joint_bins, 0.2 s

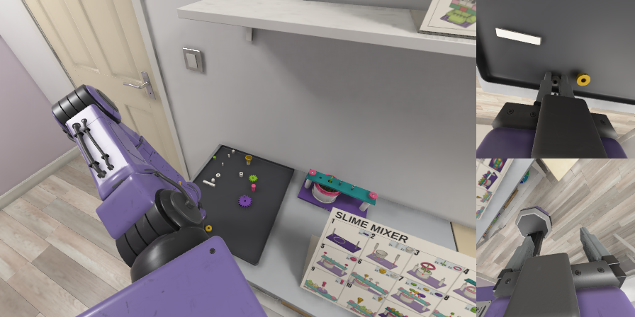R joints 170 -19 -34 129 44 -65 -31, 348 -376 365, 0 0 -100, 0 -100 0, 94. L joints 32 111 78 127 -122 -32 80, 145 459 18, 0 0 -100, 54 -84 0, 18. Torso joints 816. Base. Head 58 46. Camera 93 68 773, 37 59 -72, 85 -53 0

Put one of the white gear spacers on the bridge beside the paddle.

128 128 128 128 128 128 128 255 126 140 138 138 145 123 114 22 128 128 128 128 128 128
